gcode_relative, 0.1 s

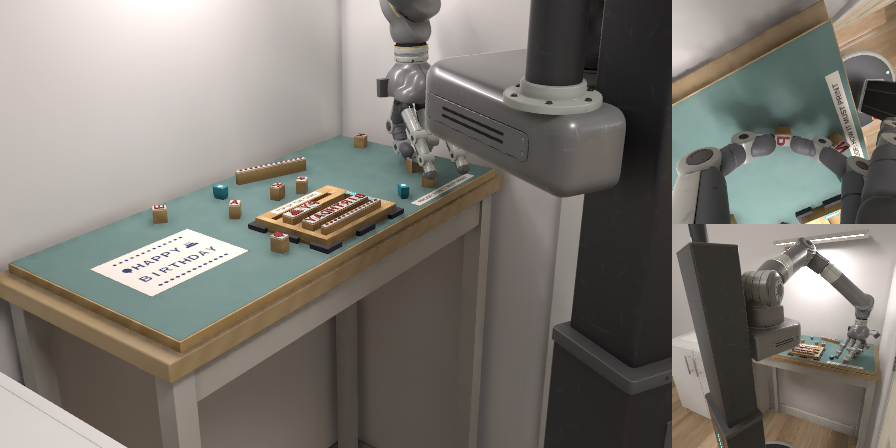R 579 -68 898, -8 0 -100, -100 4 8, 16, tips 0 -22 157, 30 122 159, 0 18 159, -30 121 160. Base. Camera -675 661 1387, 84 -38 -39, -42 -91 -1

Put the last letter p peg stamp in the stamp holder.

G91 G1 X-0.1 Y0.1 Z1.7 A0.0 B0.0 C0.0 S0.0
M100 (index) 0.0 -1.7 1.0
M100 (ring) 0.0 -2.2 1.4
